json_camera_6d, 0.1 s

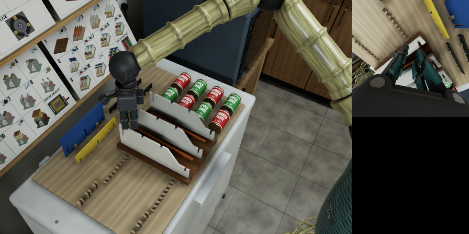R -151 14 1116, -4 66 75, -7 -75 66, 20. Camera 1884, 4 -66 -75
{"arm": {"position": [-0.151, 0.014, 1.116], "rotation": [-0.997, 0.023, -0.072, -0.065, -0.747, 0.661], "gripper": 0.020}}

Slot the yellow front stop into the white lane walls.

{"arm": {"position": [-0.168, 0.006, 1.124], "rotation": [-0.974, 0.139, -0.177, -0.221, -0.738, 0.638], "gripper": 0.020}}
